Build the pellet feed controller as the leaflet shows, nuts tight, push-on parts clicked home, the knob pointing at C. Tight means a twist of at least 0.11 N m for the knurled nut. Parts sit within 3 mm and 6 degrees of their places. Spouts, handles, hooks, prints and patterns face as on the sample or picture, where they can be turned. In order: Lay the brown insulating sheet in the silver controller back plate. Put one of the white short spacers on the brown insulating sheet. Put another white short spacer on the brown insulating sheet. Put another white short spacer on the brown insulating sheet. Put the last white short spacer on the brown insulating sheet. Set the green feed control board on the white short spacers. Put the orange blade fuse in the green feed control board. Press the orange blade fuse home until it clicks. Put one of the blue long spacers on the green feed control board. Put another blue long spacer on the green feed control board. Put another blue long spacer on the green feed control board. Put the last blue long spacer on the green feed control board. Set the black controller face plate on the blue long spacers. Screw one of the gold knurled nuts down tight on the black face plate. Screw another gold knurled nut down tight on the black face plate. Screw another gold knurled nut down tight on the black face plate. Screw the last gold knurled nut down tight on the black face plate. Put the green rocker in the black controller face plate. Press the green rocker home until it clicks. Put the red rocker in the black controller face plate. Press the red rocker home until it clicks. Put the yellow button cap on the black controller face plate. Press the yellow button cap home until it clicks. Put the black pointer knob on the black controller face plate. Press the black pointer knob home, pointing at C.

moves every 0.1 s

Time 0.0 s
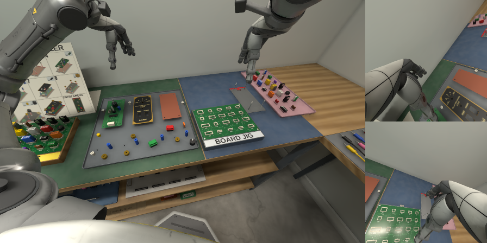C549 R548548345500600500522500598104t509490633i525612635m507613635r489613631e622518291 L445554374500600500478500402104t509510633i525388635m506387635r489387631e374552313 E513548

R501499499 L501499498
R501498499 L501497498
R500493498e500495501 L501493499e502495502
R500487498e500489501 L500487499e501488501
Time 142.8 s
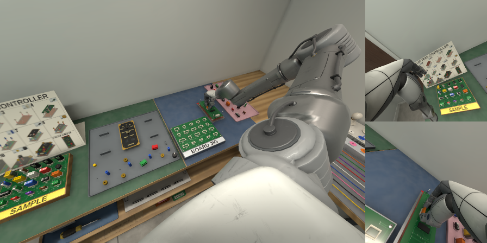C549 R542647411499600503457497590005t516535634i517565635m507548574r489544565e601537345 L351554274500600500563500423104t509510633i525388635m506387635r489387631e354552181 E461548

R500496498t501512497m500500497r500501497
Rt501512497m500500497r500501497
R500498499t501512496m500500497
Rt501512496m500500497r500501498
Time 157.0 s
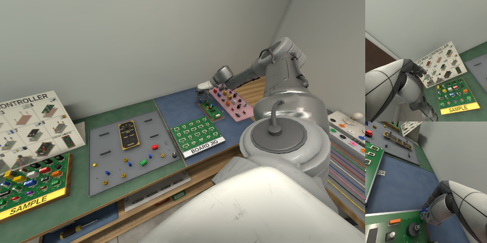C549 R531647426496600501402496519001t516537635i518561636m507549570r489545562e582548358 L351554274500600500563500423104t509510633i525388635m506387635r489387631e354552181 E461548

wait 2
Rt501507498i501494498
Rt500502499i500498499
Rt500499500i500501500
hold
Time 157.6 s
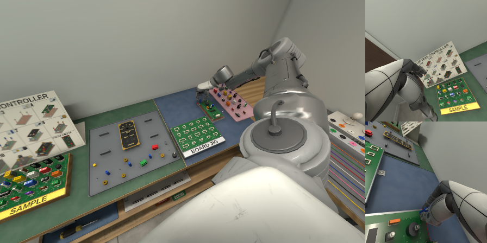C549 R531647427496600501402496519003t516536634i517562636m507549570r489545562e582548358 L351554274500600500563500423104t509510633i525388635m506387635r489387631e355552181 E461548

Rt500499500i500501500
Rt500499500i500501500
Rt500497500i500503500
Rt499494500i499508500m500500502r500499503
Rt499496500i499506500m500501504r500499506
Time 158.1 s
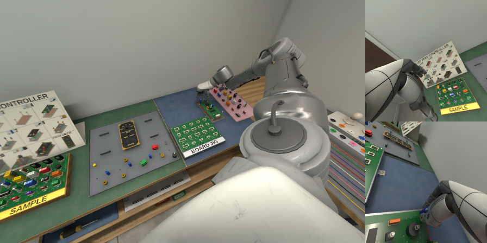C549 R531647427496600501402496519008t516533635i517565636m507549570r489545562e582548358 L351554274500600500563500423104t509510633i525388635m506387635r489387631e355552181 E461548

Rt500499500m500499507r500499506
Rm500499504r500499506
Rm500500503
R500497498m500500502
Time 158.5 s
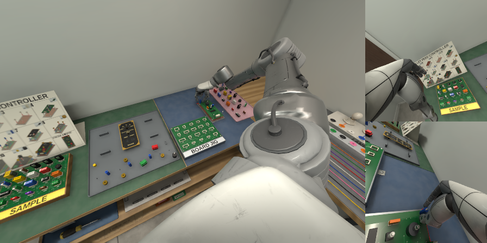C549 R531647427496600501402496519010t515532635i517569636m507548576r490544570e582548358 L351554274500600500563500423104t509510633i525388635m506387635r489387631e355552181 E461548

R500493498r500500501
R500487498m500500502
R499478497m500500502
R496472493
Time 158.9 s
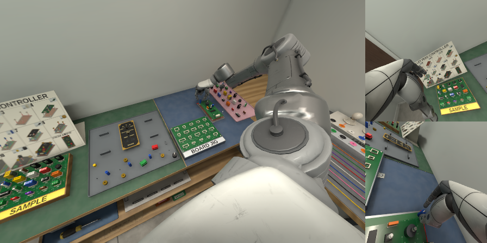C549 R531642426496600501402496519010t515532635i517569636m507548578r490544571e584544357 L351554274500600500563500423104t509510633i525388635m506387635r489387631e354552180 E461548

R487473481m500499501
R478478468m500499501
R473487460
R471495456e505486495
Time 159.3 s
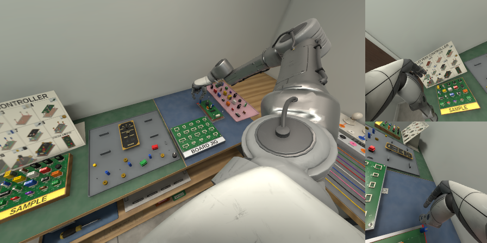C549 R523634415496600501402496519010t515532635i517569636m507547580r490544571e589535353 L351554274500600500563500423104t509510633i525388635m506387635r489387631e354552181 E461548

R469499455
R469499455
R470499455499499501500
R470499455
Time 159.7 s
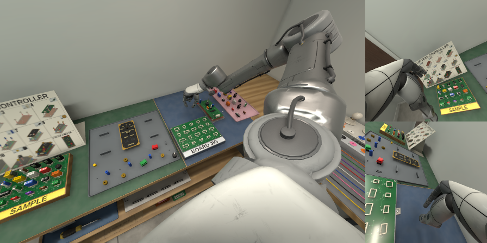C549 R510634396496600501402496519010t515532635i517569636m507547580r490544571e591531351 L351554274500600500563500423104t509510633i525388635m506387635r489387631e355552181 E461548

R469498456500499500500
R469499456500499500500
R469499455
R470499455
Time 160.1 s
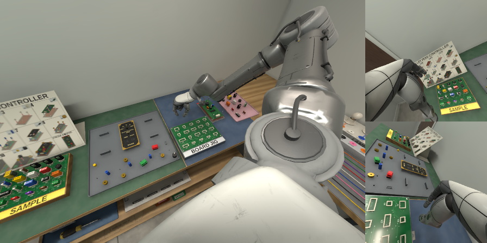C549 R496633377496600501402496518010t515532635i517569636m507547580r490544571e587529353 L351554274500600500563500423104t509510633i525388635m506387635r489387631e355552181 E461548

R470499456
R470499456
R470499455
R470499455500499500500
